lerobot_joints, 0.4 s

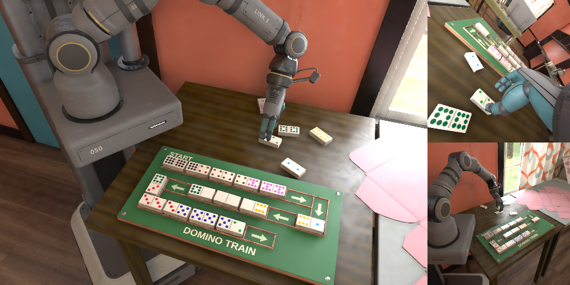R joints -75 55 -12 76 -20 74 136, 319 364 48, 0 -1 -100, 49 -87 1, 39, tips 12 14 105, 17 65 106, 4 65 105. Torso joints 504. Base. Camera 768 -93 637, -60 37 -71, 54 84 -2
{"j1.pos": -74.8, "j2.pos": 55.0, "j3.pos": -12.5, "j4.pos": 76.0, "j5.pos": -19.9, "j6.pos": 73.9, "j7.pos": 135.9, "grip.pos": 48, "thumb_x.pos": 12.2, "thumb_y.pos": 13.8, "thumb_z.pos": 104.7, "index_x.pos": 17.4, "index_y.pos": 65.5, "index_z.pos": 105.6, "middle_x.pos": 3.7, "middle_y.pos": 65.4, "middle_z.pos": 105.2, "t1.pos": 504.3, "forward.pos": 0.0, "left.pos": 0.0, "turn_left.pos": 0.0}

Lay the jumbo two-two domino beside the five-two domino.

{"j1.pos": -75.0, "j2.pos": 56.8, "j3.pos": -12.2, "j4.pos": 74.3, "j5.pos": -19.5, "j6.pos": 74.1, "j7.pos": 136.6, "grip.pos": 49, "thumb_x.pos": 12.4, "thumb_y.pos": 13.4, "thumb_z.pos": 104.7, "index_x.pos": 17.3, "index_y.pos": 65.5, "index_z.pos": 105.5, "middle_x.pos": 3.7, "middle_y.pos": 65.9, "middle_z.pos": 105.2, "t1.pos": 504.3, "forward.pos": 0.0, "left.pos": -0.1, "turn_left.pos": 0.0}
